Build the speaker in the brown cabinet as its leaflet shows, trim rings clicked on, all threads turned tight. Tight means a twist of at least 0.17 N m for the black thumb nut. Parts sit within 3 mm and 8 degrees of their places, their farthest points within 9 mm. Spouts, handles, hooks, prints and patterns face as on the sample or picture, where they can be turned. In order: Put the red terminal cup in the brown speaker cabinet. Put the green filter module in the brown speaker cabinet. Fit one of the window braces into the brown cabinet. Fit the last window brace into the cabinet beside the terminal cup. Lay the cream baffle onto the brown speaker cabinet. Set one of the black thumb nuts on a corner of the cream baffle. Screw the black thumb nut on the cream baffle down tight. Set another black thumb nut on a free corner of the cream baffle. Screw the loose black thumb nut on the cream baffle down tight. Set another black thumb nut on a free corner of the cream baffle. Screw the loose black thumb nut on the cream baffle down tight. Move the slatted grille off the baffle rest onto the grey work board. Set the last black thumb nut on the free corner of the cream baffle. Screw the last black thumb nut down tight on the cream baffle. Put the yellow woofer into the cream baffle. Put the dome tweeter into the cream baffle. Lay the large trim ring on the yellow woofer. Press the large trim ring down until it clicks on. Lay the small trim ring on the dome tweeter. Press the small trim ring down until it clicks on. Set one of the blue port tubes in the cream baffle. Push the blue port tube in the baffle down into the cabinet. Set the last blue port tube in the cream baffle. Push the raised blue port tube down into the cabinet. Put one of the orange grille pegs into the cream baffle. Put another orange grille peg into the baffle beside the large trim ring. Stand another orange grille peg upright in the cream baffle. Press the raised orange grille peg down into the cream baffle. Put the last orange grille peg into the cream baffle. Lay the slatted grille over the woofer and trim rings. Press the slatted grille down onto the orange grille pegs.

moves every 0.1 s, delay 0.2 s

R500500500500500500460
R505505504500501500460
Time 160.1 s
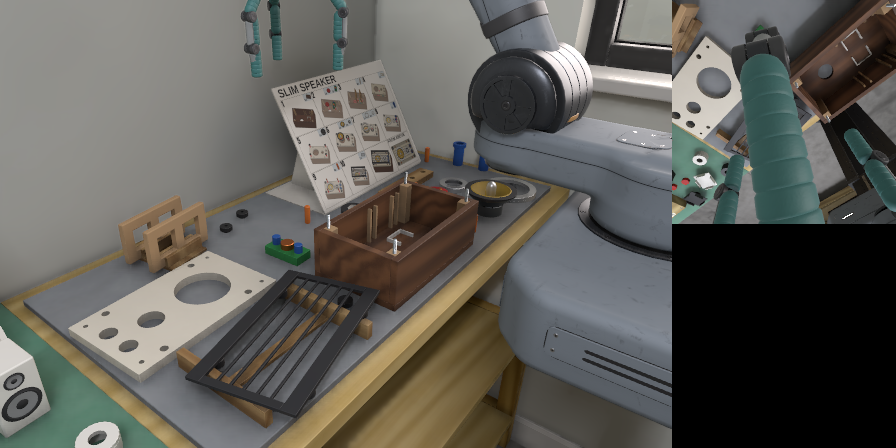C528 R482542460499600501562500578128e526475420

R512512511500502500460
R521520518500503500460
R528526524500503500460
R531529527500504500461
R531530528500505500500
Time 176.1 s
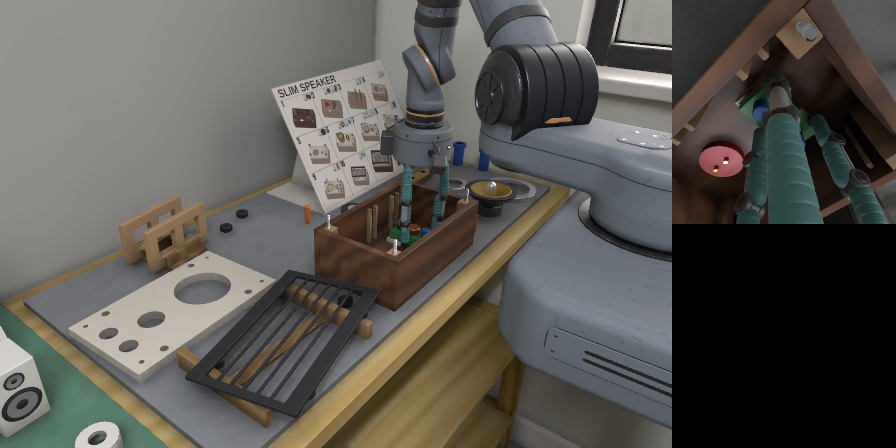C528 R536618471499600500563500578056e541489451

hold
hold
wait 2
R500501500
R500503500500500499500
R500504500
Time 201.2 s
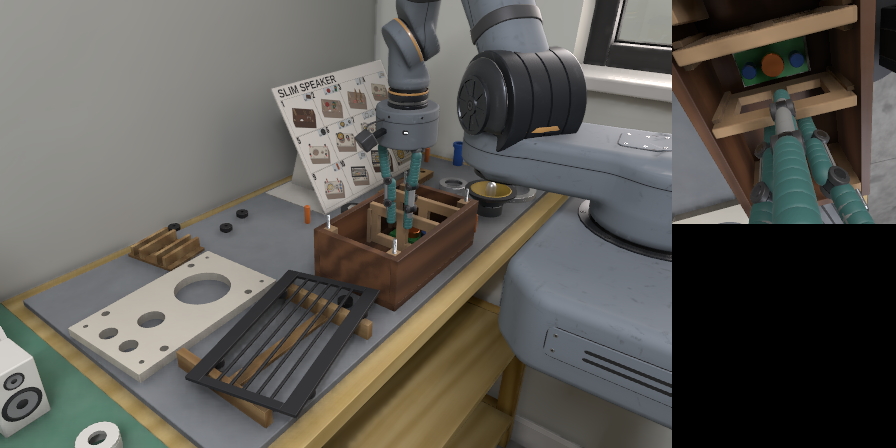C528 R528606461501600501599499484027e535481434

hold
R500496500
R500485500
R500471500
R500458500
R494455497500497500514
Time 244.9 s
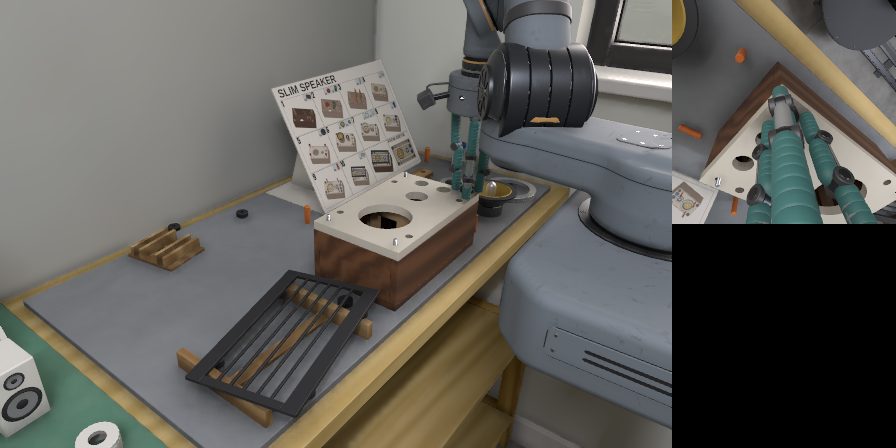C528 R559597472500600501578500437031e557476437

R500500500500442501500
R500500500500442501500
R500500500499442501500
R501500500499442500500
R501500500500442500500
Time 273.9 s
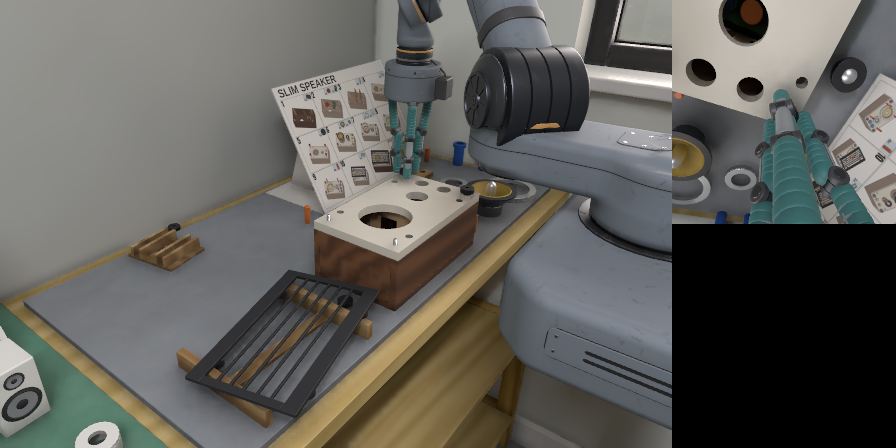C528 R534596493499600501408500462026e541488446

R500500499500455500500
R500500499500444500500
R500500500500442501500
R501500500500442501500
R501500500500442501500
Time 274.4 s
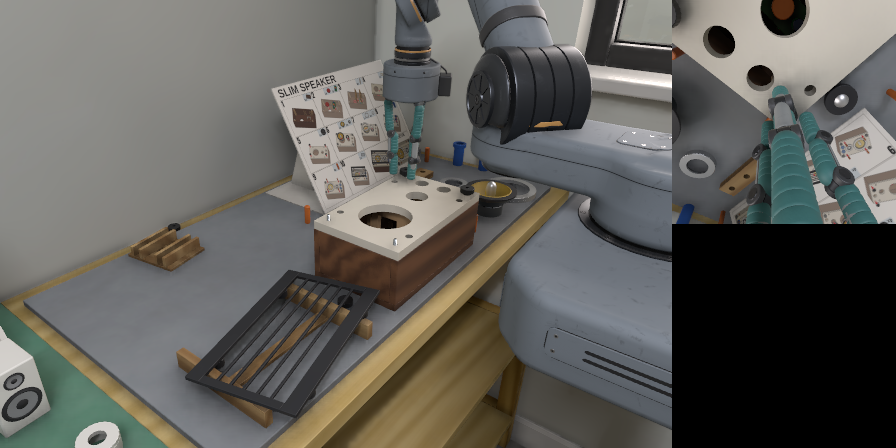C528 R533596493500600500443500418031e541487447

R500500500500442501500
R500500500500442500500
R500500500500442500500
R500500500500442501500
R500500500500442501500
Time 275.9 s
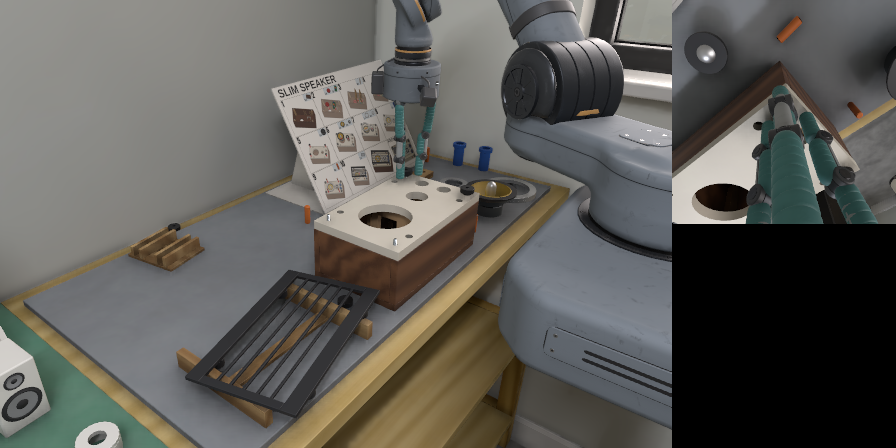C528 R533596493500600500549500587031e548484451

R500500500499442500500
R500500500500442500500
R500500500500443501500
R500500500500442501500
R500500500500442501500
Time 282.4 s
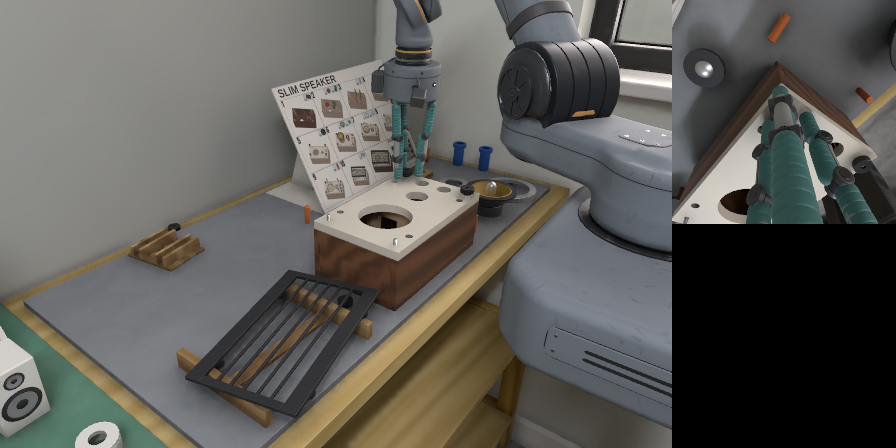C528 R533596493500600500566500575031e547484451

R500500500500442500500
R500500500500442500500
R500500500499442501500
R500500500499442501500
R501500500500442500500
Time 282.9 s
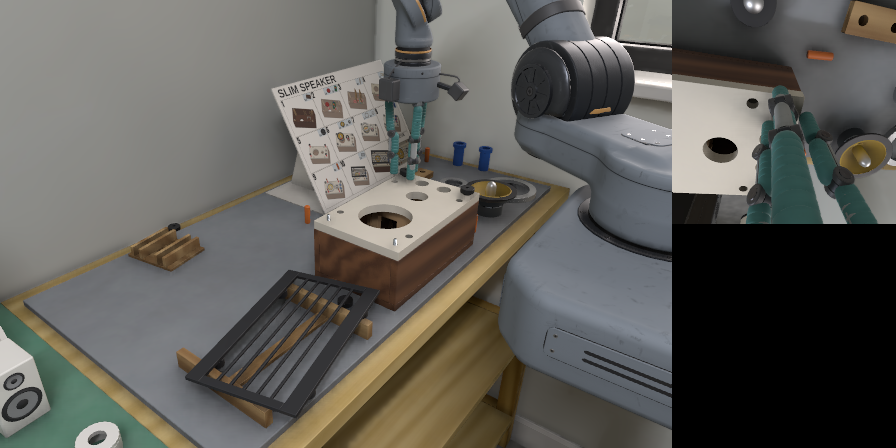C528 R533597493500600500466500594031e549484452

R500500500500442500500
R500500500500442501500
R500500500500446501488
R501500500500463500500
R500500500500482500500
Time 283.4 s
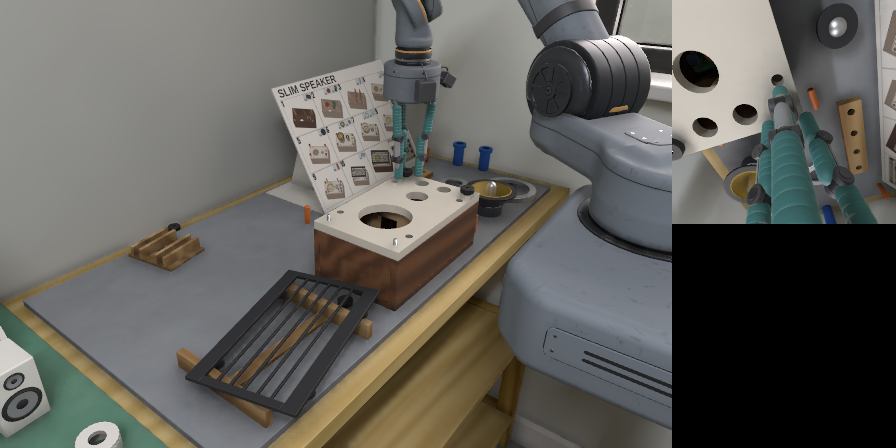C528 R533597493500600500401500515031e552484453

R499500500500493500500
hold
hold
hold
R499500500500501500505
hold
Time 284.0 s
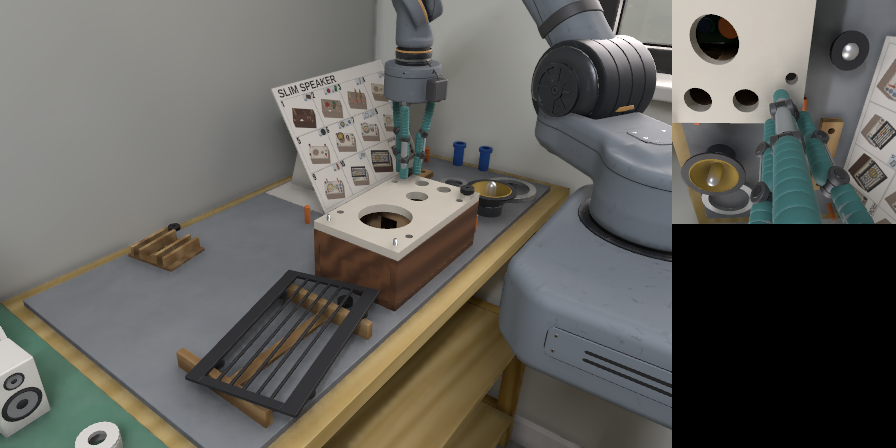C528 R534596493500600500401500488023e553484453

hold
R499500500500523500500
R499500500500547500500
R499500500500558500500
R499500500500559500500
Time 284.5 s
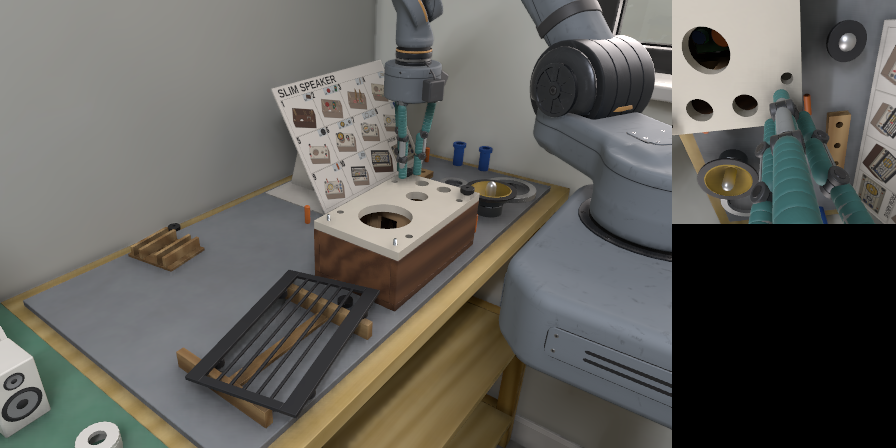C528 R534597493500600500401500512023e553484453

R499500501500559500500
R499500501500558499500
R499500501500558499500
R500500501500559499500
R500500501500559499500
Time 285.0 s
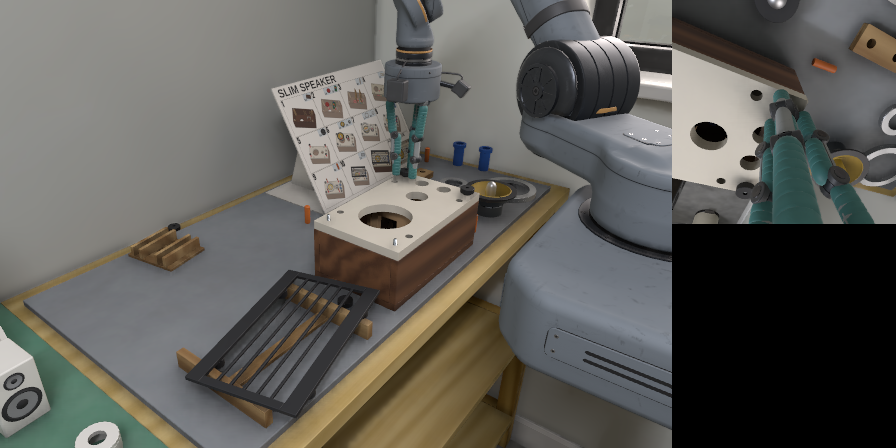C528 R533597492500600500463500593023e550484452

R500500501500558499500
R500500501500558499500
R501500501500558499500
R501500501500558499500
R501500501500558499500
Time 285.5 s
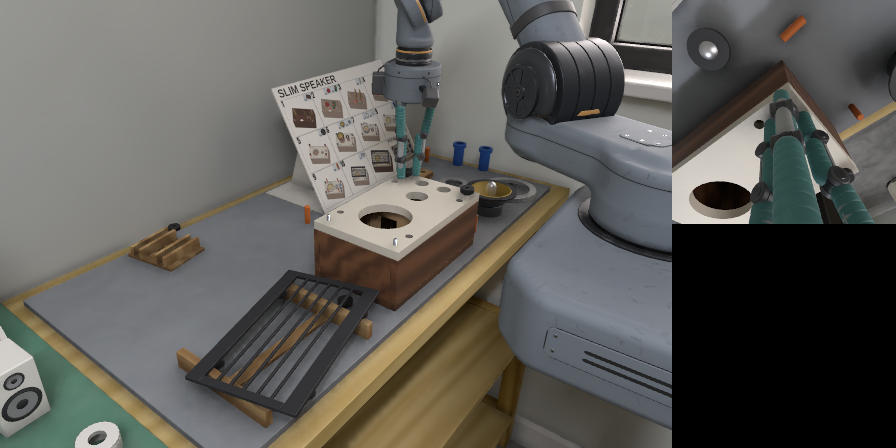C528 R533597492499600500565501576023e548484451

R501500501500558499500
R501500501499558499500
R501500500499558499500
R501500500500558499500
R501500500500558499500
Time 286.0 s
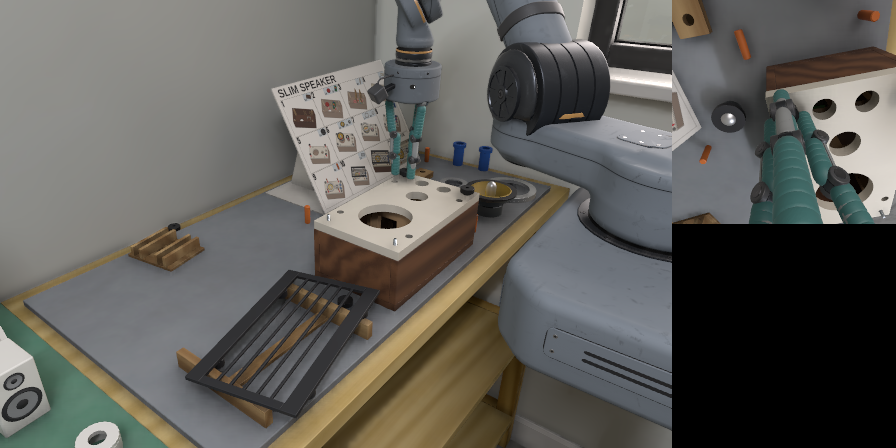C528 R533597493499600500598501479023e546485450

R501500500499558499500
R501500500499558499500
R500500499499558499500
R500500499500558499500
R500500499500558499500
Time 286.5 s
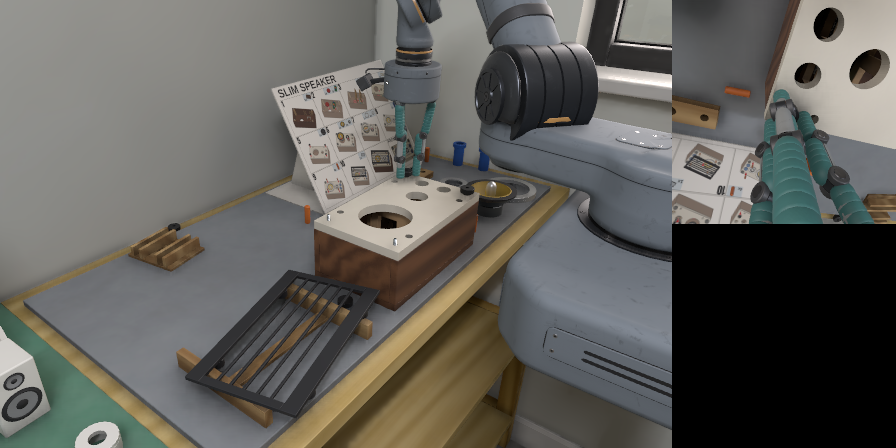C528 R533597493499600500527500404023e544486448

R500500499499558499500
R500500499499558499500
R499500499499558499500
R499500499499554499510
R499500500499537499508
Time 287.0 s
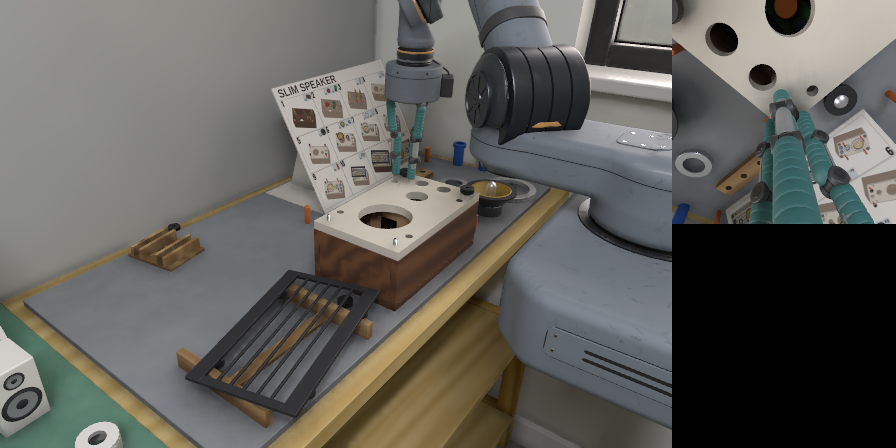C528 R534597493499600501428500431023e542488446

hold
R500500500500483499500
R501500500500456500500
R500500500500443500500
R500500500500442500500
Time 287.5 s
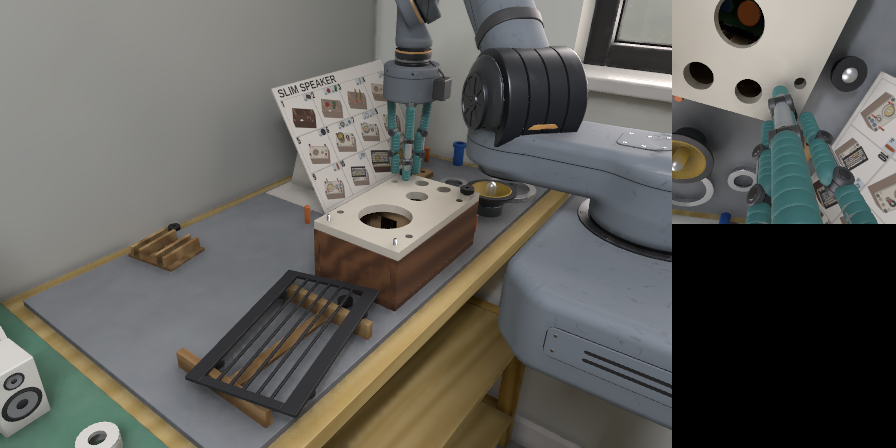C528 R533597493500600500414500449031e541489446

R500500500500442501500
R500500500500442501500
R501500500500442501500
R500500500500442500500
R500500500500442500500
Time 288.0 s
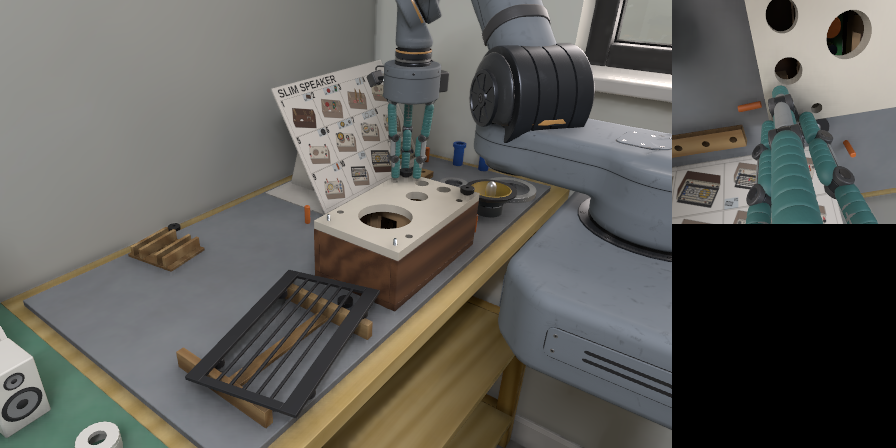C528 R533597493500600500504500400031e542487447

R500500500500442500500
R500500500499442501500
R500500500499442501500
R500500500500442501500
R500500500500442501500
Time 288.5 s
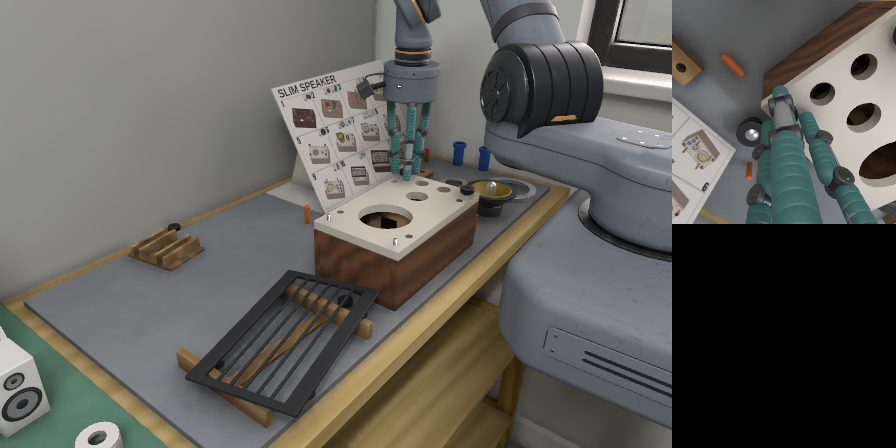C528 R533597493500600500590500456031e544485449

R500500500500442500500
R501500500500442500500
R500500500499442501500
R500500500499442501500
R500500500500442500500
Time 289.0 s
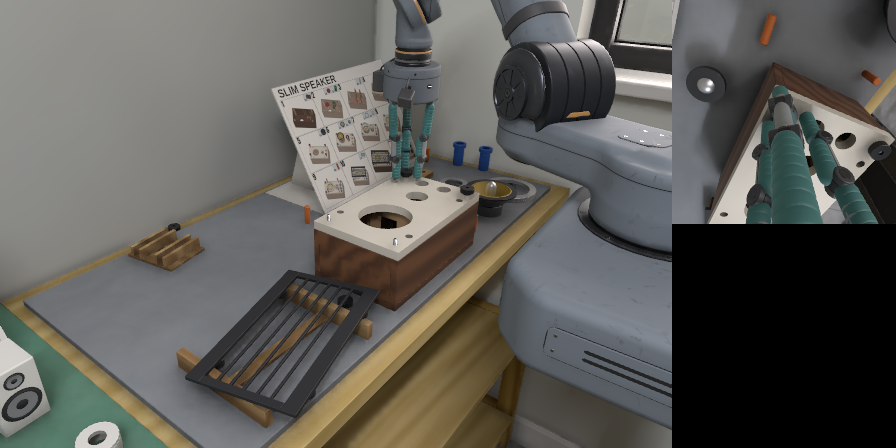C528 R533597493500600500581500559031e546484450

R500500500500442500500
R500500500500442501500
R500500500500442501500
R501500500500442500500
R500500500500442500500
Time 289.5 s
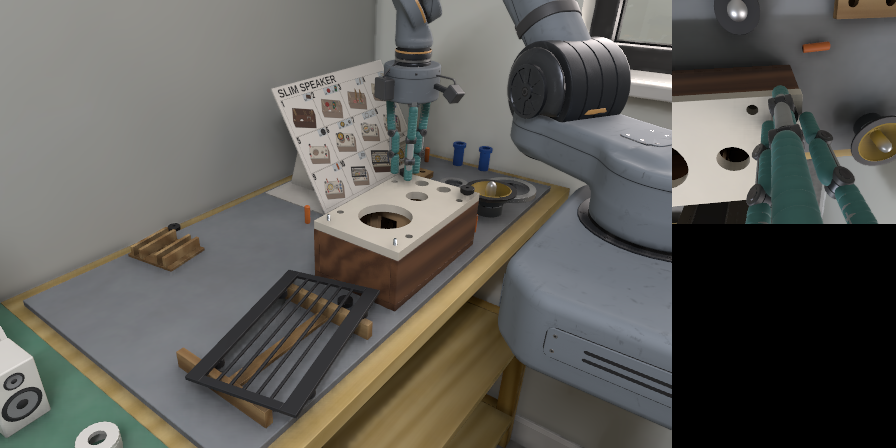C528 R533597493500600500486500599031e549484452

R500500500499442500500
R500500500499443501500
R500500500500443501500
R500500500500445501488
R500500500500462500500
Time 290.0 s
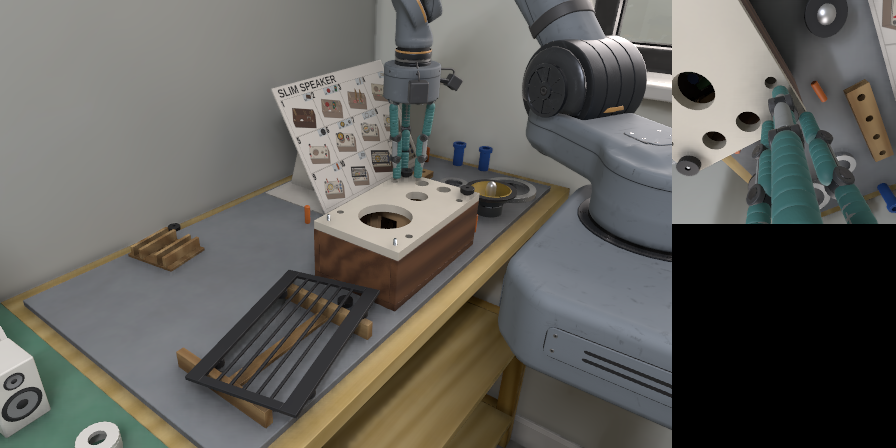C528 R533597493500600500406500535031e551484453

R500500500500482500500
R500500500500494500500
hold
R501500500500500500494
hold
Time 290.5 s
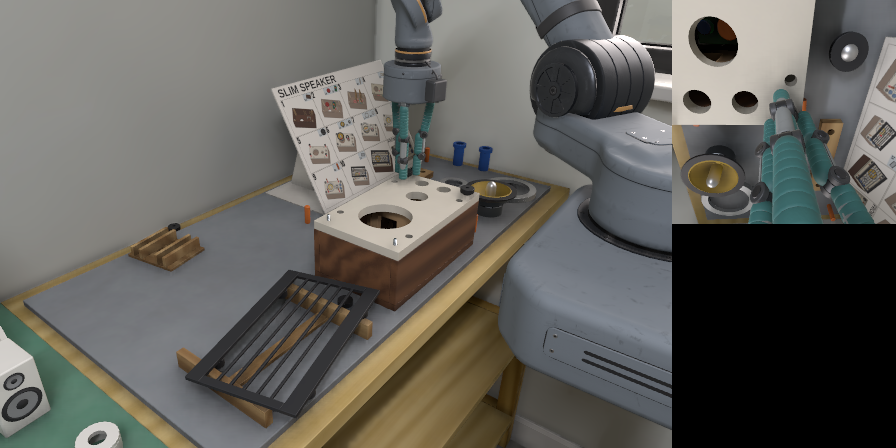C528 R533597493500600500401500488024e553484453

hold
hold
R501500501500524500500
R501500501500548500500
R501500501500558500500
R501500500500559499500
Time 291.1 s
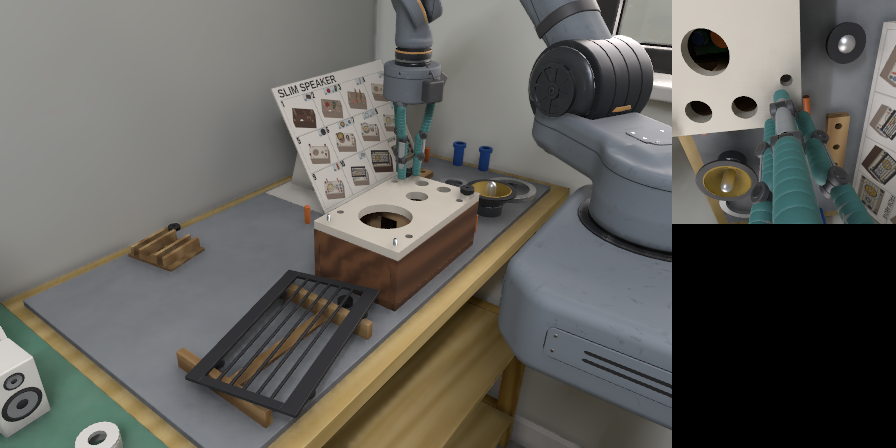C528 R533597493500600500401500511023e552484453

R501500500500558499500
R501500500500558499500
R501500500500558499500
R501500500500558499500
R501500500500558499500
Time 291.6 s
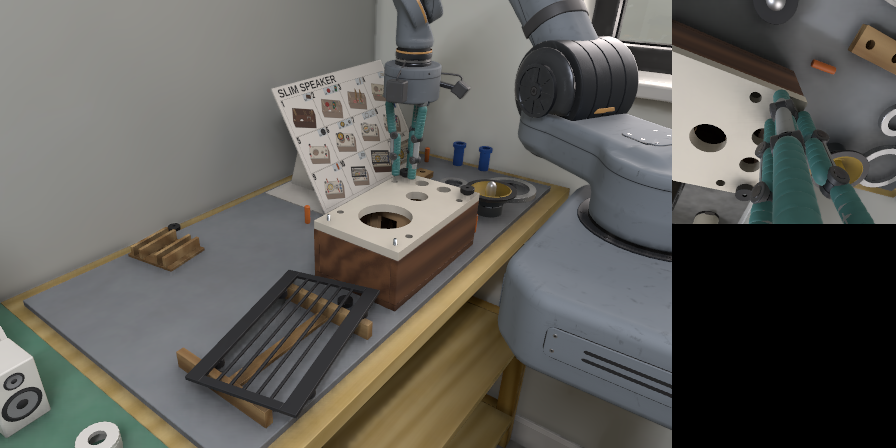C528 R533597493499600500464500593023e550484452

R501500500499558499500
R500500500499558499500
R500500500499558499500
R500500500499558499500
R500500500499558499500
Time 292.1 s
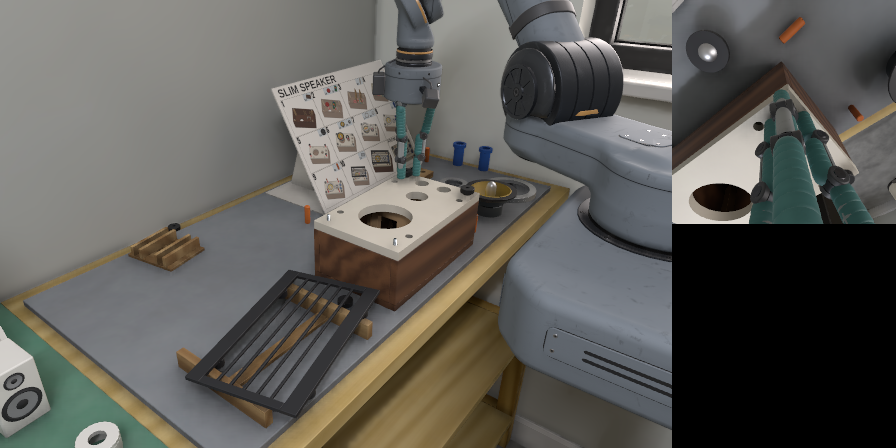C528 R533597493499600500565500576023e548484451

R500500500499558499500
R500500500499557499500
R500500500500558499500
R499500500500558499500
R499500500500558499500
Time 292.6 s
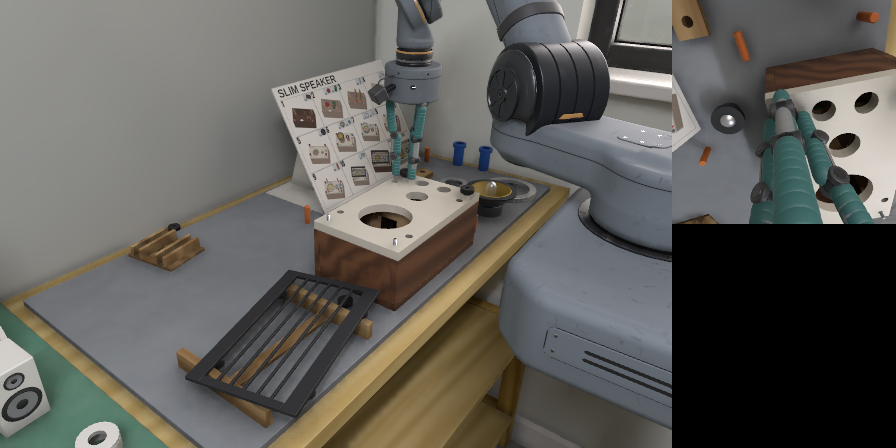C528 R534597493499600500598501479023e546485450

R499500500500558499500
R499500500500558499500
R499500500500558499500
R499500500500558499500
R499500501499558499500
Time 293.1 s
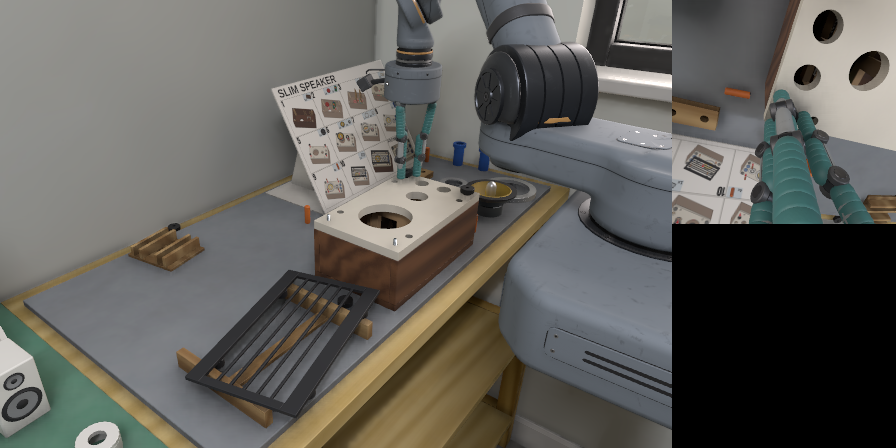C528 R534597493499600500527500404023e543486448

R499500501499558499500
R499500501500557499500
R499500501500558499500
R499500501500555499510
R499500501500537499508
